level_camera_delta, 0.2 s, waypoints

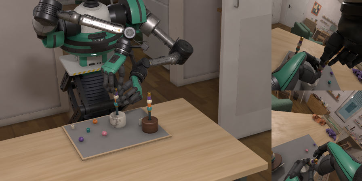R -110 719 1612, 0 100 0, -69 0 -72, 18, tips 15 30 124, 24 63 126, 6 63 125, -10 42 57, -22 41 52. L -103 770 1616, -76 42 -50, -55 -1 83, 8, tips 15 -34 124, 24 -57 125, 6 -57 124, -10 -43 56, -22 -42 51. Base. Camera 884, -2 41 91, 100 4 0

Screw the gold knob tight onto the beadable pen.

R499500501500443499503t500499500i500503499m500502500r500499504l501498505 L500500499500500500492t500489497i499506498m499508496r499500500l501501500
